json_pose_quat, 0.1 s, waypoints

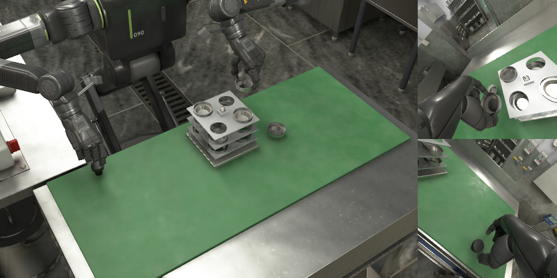R 406 -346 82, 0 0 -100, 99 13 0, 29, tips 15 17 124, 15 77 125, 6 44 75, -10 41 66, -21 39 60. L 447 119 170, 0 0 -100, -97 -25 0, 33, tips 15 -13 124, 15 -78 125, 6 -44 64, -10 -42 58, -21 -41 52. Base. Camera 1326 -574 1079, -58 38 -72, 54 84 1
{"right": {"position": [0.406, -0.346, 0.082], "rotation": [0.001, -0.660, -0.751, -0.002], "gripper": 0.029, "thumb": [0.015, 0.017, 0.124], "index": [0.015, 0.077, 0.125], "middle": [0.006, 0.044, 0.075], "ring": [-0.010, 0.041, 0.066], "little": [-0.021, 0.039, 0.060]}, "left": {"position": [0.447, 0.119, 0.170], "rotation": [0.000, -0.791, 0.611, 0.002], "gripper": 0.033, "thumb": [0.015, -0.013, 0.124], "index": [0.015, -0.078, 0.125], "middle": [0.006, -0.044, 0.064], "ring": [-0.010, -0.042, 0.058], "little": [-0.021, -0.041, 0.052]}, "base": [0.000, 0.000, 0.000]}

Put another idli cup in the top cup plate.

{"right": {"position": [0.405, -0.346, 0.082], "rotation": [0.001, -0.660, -0.752, -0.002], "gripper": 0.028, "middle": [0.006, 0.043, 0.074], "little": [-0.021, 0.039, 0.059]}, "left": {"position": [0.448, 0.062, 0.176], "rotation": [-0.001, -0.791, 0.612, 0.001], "gripper": 0.018, "thumb": [0.016, -0.021, 0.124], "index": [0.016, -0.070, 0.124], "ring": [-0.010, -0.042, 0.057]}, "base": [0.000, 0.000, 0.001]}
